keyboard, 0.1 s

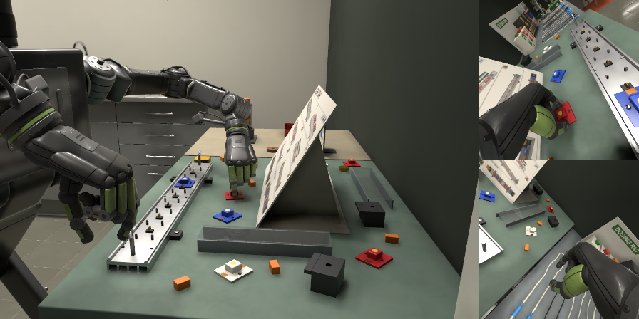R -168 217 437, 0 100 -1, 99 0 13, 15, tips 15 26 124, 15 68 125, 6 44 75, -10 40 66, -21 39 60. L -17 348 937, -1 100 -1, -11 1 99, 16, tips 15 -25 124, 15 -68 125, 7 -44 74, -10 -40 66, -22 -39 59. Base. Camera 368, 0 28 96, 100 0 0

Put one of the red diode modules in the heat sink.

R> x1 L> x1 thumb 0 -3 0 index 0 2 0
